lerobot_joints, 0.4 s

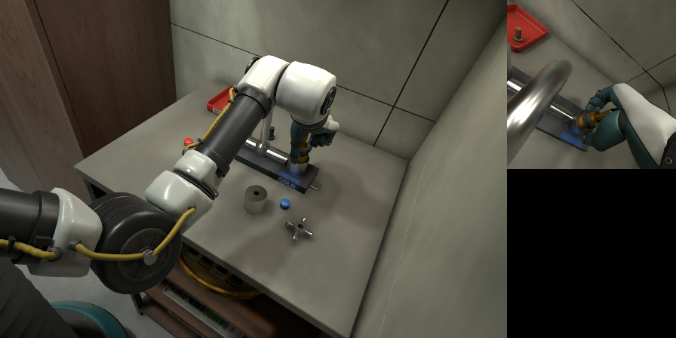R joints 36 31 78 27 -77 0, 585 -462 76, -1 0 -100, 99 -12 -1, 36, tips 15 21 124, 24 72 126, 6 72 125, -10 40 63, -22 39 57. Torso joints 353. Base. Camera 73 -540 500, 68 23 -70, 43 -90 11
{"j1.pos": 35.9, "j2.pos": 31.0, "j3.pos": 78.4, "j4.pos": 27.2, "j5.pos": -77.2, "j6.pos": 0.1, "grip.pos": 37, "thumb_x.pos": 14.5, "thumb_y.pos": 21.2, "thumb_z.pos": 124.4, "index_x.pos": 23.6, "index_y.pos": 71.6, "index_z.pos": 125.5, "middle_x.pos": 6.4, "middle_y.pos": 72.2, "middle_z.pos": 125.3, "ring_x.pos": -9.8, "ring_y.pos": 39.6, "ring_z.pos": 62.6, "little_x.pos": -21.9, "little_y.pos": 39.4, "little_z.pos": 56.8, "t1.pos": 352.9, "forward.pos": 0.0, "left.pos": 0.0, "turn_left.pos": 0.0}

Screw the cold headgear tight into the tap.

{"j1.pos": 47.6, "j2.pos": 34.9, "j3.pos": 60.2, "j4.pos": 52.4, "j5.pos": -84.3, "j6.pos": -46.4, "grip.pos": 29, "thumb_x.pos": 14.5, "thumb_y.pos": 27.2, "thumb_z.pos": 124.4, "index_x.pos": 23.6, "index_y.pos": 66.6, "index_z.pos": 125.5, "middle_x.pos": 6.4, "middle_y.pos": 67.2, "middle_z.pos": 125.3, "ring_x.pos": -9.8, "ring_y.pos": 40.6, "ring_z.pos": 66.2, "little_x.pos": -20.7, "little_y.pos": 39.3, "little_z.pos": 59.3, "t1.pos": 352.9, "forward.pos": 0.1, "left.pos": 0.0, "turn_left.pos": 0.0}
